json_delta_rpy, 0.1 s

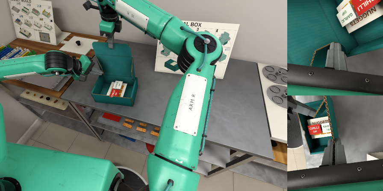R 642 19 1141, 0 17 -99, 100 0 0, 2. L 580 90 1016, 55 -42 -73, -44 59 -67, 0. Base. Camera 103 -235 1521, 58 13 -80, 17 -99 -3

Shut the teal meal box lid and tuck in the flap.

{"right": {"grip": 0.00}, "left": {"position": {"x": -7.3, "y": 12.2, "z": -0.1}, "rotation": {"roll": -0.9, "pitch": 2.4, "yaw": -1.4}}}
